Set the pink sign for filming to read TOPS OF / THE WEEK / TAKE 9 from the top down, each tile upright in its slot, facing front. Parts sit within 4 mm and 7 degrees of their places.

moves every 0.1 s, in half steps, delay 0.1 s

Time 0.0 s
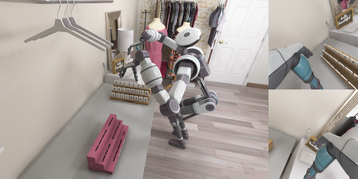C530 R506633673500600501410499544119t521486652i530630654m506630655e589599759 L496645554500600500590500456119t521513652i530370654m506370654e575670483

hold
Rt500503501i500497501m500496500 L509500509
Rt500507501i500493501m500493500 L522500523
Rt500510501i500490501m500490500 L538500540
Rt500511500i500490500m500490500 L551500553
Rt500510500i500491500m500489500 L562500563
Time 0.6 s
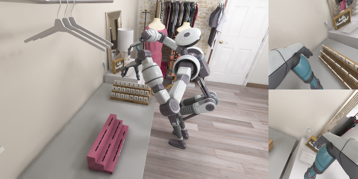C530 R506633673500600501410499544105t522495653i530620655m506621654e589599759 L502645560499600500590500456119t521513652i530370654m506370654e575670483

Rt500510500i500490500m500489500 L567498571
Rt500510500i500490500m500489500 L572498575
Rt500511500i500490500m500489500 L573500576
Rt500511500i500490500m500489500 L569500572
Rt500511500i500489500m500489500 L562498568502502496500
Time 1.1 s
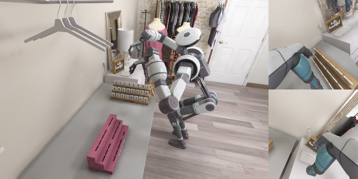C530 R506633673500600501410499544072t521512653i530604655m506604655e589599759 L520645579499600499590501456119t521514652i530370654m506370654e572664482

Rt500510500i500489500m500489500 L541496548
Rt500509500i500489500m500490500 L518498523
Rt500509500i500489500m500490500 L503500504
Rt500509500i500489500m500489500
Rt500510500i500494500m500495500
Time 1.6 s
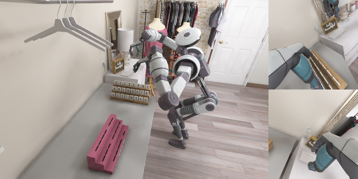C530 R506633673500600501410499544040t521527653i530586655m506587655e589599759 L527645587500600500590500455119t521514652i530370654m506370654e570654481

Rt500503500i500495500m500495500
Rt500504500
Rt500501499i500497499m500499499
Rt500507498i500495498m500498499 L500498500
R500502500t500502500i500501500m500499500 L500494500
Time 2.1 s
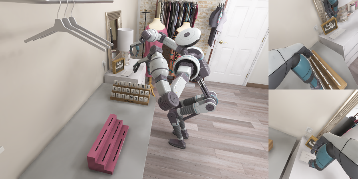C530 R506633673500600501410499544025t522534653i530579654m506581654e589599759 L527645587501600500589500455119t521514652i530370654m506370654e570655481

Rt500502500i500499500m500499500e502496501 L500490500e500490500
Rt501506499i500496499m500498499e502492501 L500484500e502486501
R500500500t500499500i500501500m500501500 L500480500e500484500
Rm500501501e504488502 L501476498e501478498
Rt499496501e504484502 L500474500e501472498
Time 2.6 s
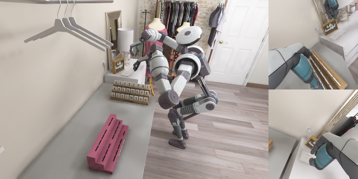C530 R506633673500600501410499544019t522538652i530577654m506579654e590598759 L527641587500600500589500455119t521514652i530370654m506370654e570652481

Re504480500 L500468500e503466499
R500502500e504482502 L502466501e503464499
Re504482502 L500462500e501462498
Re504478500 L500458500e501456498
Re504478500 L500456500e504454497
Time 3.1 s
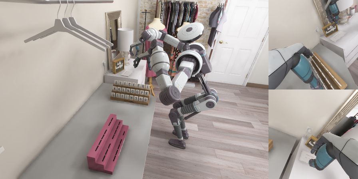C530 R506634673500600501410499544024t521536653i530579654m506580655e591592760 L527631586501600500590499455119t521514652i530370654m506370654e570640481

Re504476500 L500454500e504452497
R500502500e504476500 L500454500e503454499
Re504474500 L500454500e503452499
Re504476500 L500452500e504452497
Re504474500 L500454500e504452497
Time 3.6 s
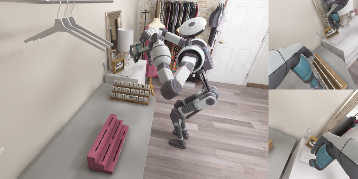C530 R506633673500600501410499544024t521536653i530579654m506580655e592587760 L527620586501600500589499455119t521514652i530370654m506370654e570630481

Re504474500 L500454500e504452497
Re505474498 L500456500e504452497
Re504476497 L499458502e502454496
Re504478497 L500460500e503458499
Re504476497 L500462500e504462497
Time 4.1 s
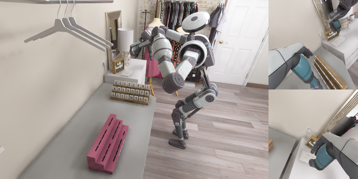C530 R506634673500600501410499544024t521536653i530579654m506580655e593580760 L527609587501600500589499455119t521514652i530370654m506370654e571617480

R500498500e504476497 L500466500e504466497
Re504482497 L500472500e504470497
L500476500e505472496
Re504484497 L500480500e503478499
R500500500 L500486500e500488500
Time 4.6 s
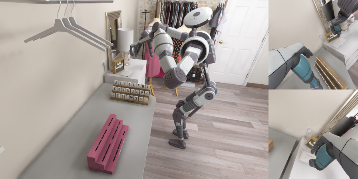C530 R506634673500600501410499544024t521536653i530579654m506580655e594575759 L527601586501600500590499455119t521514652i530370654m506370654e572608480

L497486501e500488500
Le501494498
L500498500
hold
L500498500
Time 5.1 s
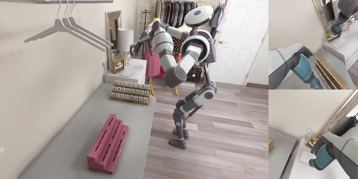C530 R506634673500600501410500544024t521536653i530579654m506580655e594573759 L527600587501600500590499455119t521514652i530370654m506370654e572606480

hold
hold
hold
B500502501
B500504501
B500506502
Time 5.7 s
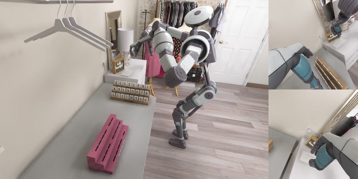C530 R506633672500600501410499544024t521536653i530579654m506580655e594573758 L527599586501600500590499456119t521514652i530370654m506370654e572606479

B499507502
B499509503
B499511503
B499513504
B499515505
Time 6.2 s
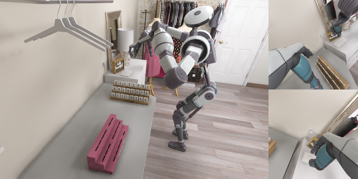C530 R504633667500600501410499543024t521536653i530579654m506580655e591573754 L525599581500600500590500456119t521514652i530370654m506370654e572606475

B499517506
B499518506
B499520506
B499522507
B499523507
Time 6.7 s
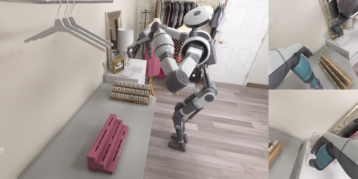C530 R499633654500600501409499541024t521536653i530579654m506580655e585573744 L523599569501600500591500458119t521514652i530370654m506370654e571606465

B498525508
B498527508
B498528509
B498529509
B498531510
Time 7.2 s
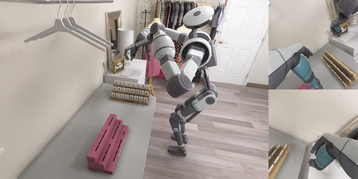C530 R493633637500600501408499538024t521536653i530579654m506580655e577573729 L519599552501600500592500461119t521514652i530370654m506370654e571606450

B498532510
B498533511
B498534511
B498536512
B497537512
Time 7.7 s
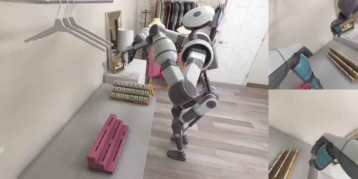C530 R486633614500600501406499535024t521536653i530579654m506580655e567573710 L515599530501600500594500465119t521514652i530370654m506370654e571606431

B497538512
B497539512
B497540512
B497540513
B498540513
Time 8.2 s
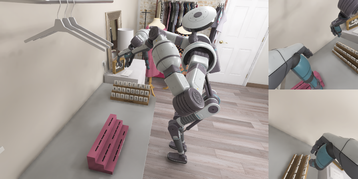C530 R480633587500600501405499531024t521536653i530579654m506580655e556573687 L512599505501600500595500469119t521514652i530370654m506370654e572606408

B498541513
B497542513
B497543514
B497543514
B497543514
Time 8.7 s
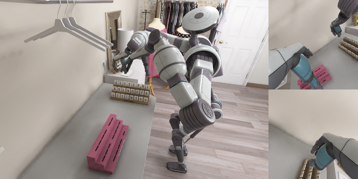C530 R473633558500600501403499526024t521536653i530579654m506580655e545573662 L510599477501600500596499473119t521514652i530370654m506370654e575606384

B497543513
B497543514
B497543514
B497543514
B497543513
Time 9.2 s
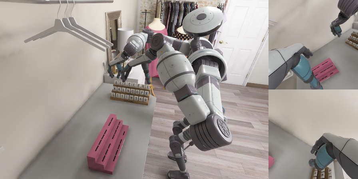C530 R468633524500600501402499521024t521536653i530579654m506580655e533573629 L509599446501600500598500479119t521514652i530370654m506370654e579606353

B497543513
B497543514
B497542514
B497541513
B497541513
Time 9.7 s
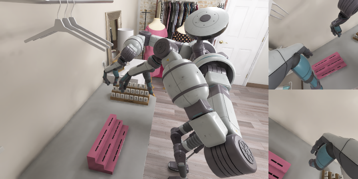C530 R465633497500600501401499516024t521536653i530579654m506580655e526573607 L510599420501600500599500483119t521514652i530370654m506370654e583606333

B497540513
B497539512
B497538512
B498538512
B498537512
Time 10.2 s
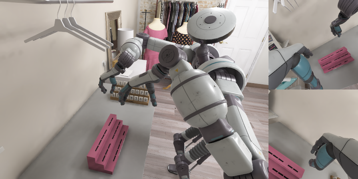C530 R464633469499600501401499512024t521536653i530579654m506580655e519573582 L512599394501600500599500487119t521514652i530370654m506370654e589606311

B498536511
B497535511
B497533511
B498532510
B498531510
